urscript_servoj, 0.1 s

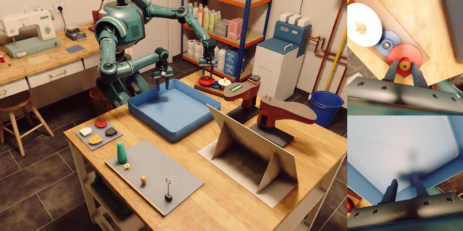R joints 55 64 -61 123 -104 95 107, 369 -268 109, 0 0 -100, -79 -61 0, 41. L joints 94 -6 -124 45 -62 70 152, 573 -5 82, 0 0 -100, -95 -30 0, 37. Torso joints 400. Base. Camera 866 -1619 985, -24 76 -60, 95 30 0
servoj([0.9622, 1.1187, -1.0732, 2.1488, -1.8210, 1.6565, 1.8649]) # right
rq_move(160) # right
servoj([1.6392, -0.1052, -2.1626, 0.7770, -1.0741, 1.2217, 2.6445]) # left
rq_move(170) # left
set_torso([0.400])
set_base([0.000, 0.000, 0.0000])

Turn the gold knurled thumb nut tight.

servoj([1.6395, -0.1050, -2.1625, 0.7782, -1.0744, 1.2214, 2.6448]) # left
rq_move(255) # left
set_base([0.000, 0.000, 0.0003])
